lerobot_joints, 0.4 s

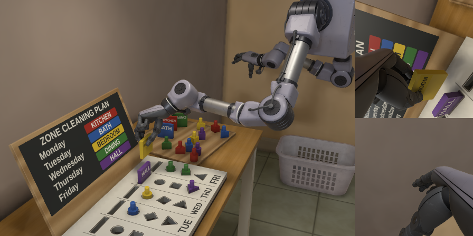R joints -13 19 128 155 49 -160, 482 -303 211, 52 -44 -74, 82 1 57, 96, tips 15 -12 123, 26 105 124, 5 106 125, -16 106 122, -40 102 103. L joints -8 40 100 -2 -59 10, 444 584 152, -4 58 -82, -100 -7 0, 8, tips 15 -33 124, 21 -56 125, 5 -55 125, -12 -42 56, -28 -39 51. Torso joints 569. Base. Camera -326 1542 745, 51 -77 -38, -83 -55 0
{"right_j1.pos": -13.4, "right_j2.pos": 18.6, "right_j3.pos": 128.3, "right_j4.pos": 155.2, "right_j5.pos": 49.3, "right_j6.pos": -160.2, "right_grip.pos": 100, "right_thumb_x.pos": 15.0, "right_thumb_y.pos": -12.0, "right_thumb_z.pos": 123.1, "right_index_x.pos": 25.9, "right_index_y.pos": 105.4, "right_index_z.pos": 124.4, "right_middle_x.pos": 5.0, "right_middle_y.pos": 106.3, "right_middle_z.pos": 125.3, "right_ring_x.pos": -16.1, "right_ring_y.pos": 106.2, "right_ring_z.pos": 121.7, "right_little_x.pos": -39.7, "right_little_y.pos": 102.0, "right_little_z.pos": 103.2, "left_j1.pos": -7.9, "left_j2.pos": 39.7, "left_j3.pos": 99.7, "left_j4.pos": -1.5, "left_j5.pos": -59.2, "left_j6.pos": 10.1, "left_grip.pos": 8, "left_thumb_x.pos": 15.1, "left_thumb_y.pos": -33.2, "left_thumb_z.pos": 124.2, "left_index_x.pos": 21.3, "left_index_y.pos": -56.5, "left_index_z.pos": 125.1, "left_middle_x.pos": 5.0, "left_middle_y.pos": -55.0, "left_middle_z.pos": 125.4, "left_ring_x.pos": -11.7, "left_ring_y.pos": -42.3, "left_ring_z.pos": 56.4, "left_little_x.pos": -27.6, "left_little_y.pos": -39.4, "left_little_z.pos": 51.1, "t1.pos": 568.9, "forward.pos": 0.0, "left.pos": 0.0, "turn_left.pos": 0.0}

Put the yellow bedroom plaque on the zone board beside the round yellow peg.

{"right_j1.pos": -13.4, "right_j2.pos": 18.5, "right_j3.pos": 128.3, "right_j4.pos": 155.0, "right_j5.pos": 49.3, "right_j6.pos": -160.3, "right_grip.pos": 100, "right_thumb_x.pos": 15.0, "right_thumb_y.pos": -12.0, "right_thumb_z.pos": 123.1, "right_index_x.pos": 25.9, "right_index_y.pos": 105.4, "right_index_z.pos": 124.4, "right_middle_x.pos": 5.0, "right_middle_y.pos": 106.3, "right_middle_z.pos": 125.3, "right_ring_x.pos": -16.1, "right_ring_y.pos": 106.2, "right_ring_z.pos": 121.8, "right_little_x.pos": -39.7, "right_little_y.pos": 102.0, "right_little_z.pos": 103.2, "left_j1.pos": -16.1, "left_j2.pos": 55.2, "left_j3.pos": 91.5, "left_j4.pos": 7.5, "left_j5.pos": -46.4, "left_j6.pos": 20.2, "left_grip.pos": 0, "left_thumb_x.pos": 16.7, "left_thumb_y.pos": -52.1, "left_thumb_z.pos": 117.4, "left_index_x.pos": 20.3, "left_index_y.pos": -47.4, "left_index_z.pos": 121.7, "left_middle_x.pos": 5.0, "left_middle_y.pos": -45.2, "left_middle_z.pos": 120.7, "left_ring_x.pos": -11.5, "left_ring_y.pos": -41.9, "left_ring_z.pos": 56.6, "left_little_x.pos": -27.3, "left_little_y.pos": -39.1, "left_little_z.pos": 51.8, "t1.pos": 568.8, "forward.pos": 0.1, "left.pos": 0.0, "turn_left.pos": 0.0}
